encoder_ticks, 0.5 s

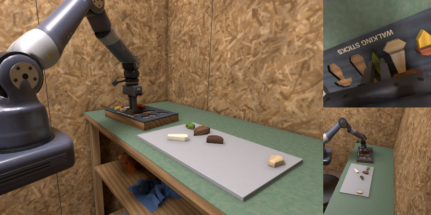R joints -15 54 70 -1 56 25, 583 135 58, 1 -1 -100, 17 98 -1, 16. Torso joints 499. Camera -89 -609 286, 75 62 -22, 64 -77 0
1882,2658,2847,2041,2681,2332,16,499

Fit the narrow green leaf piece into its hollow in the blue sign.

1882,2660,2847,2042,2682,2332,31,499
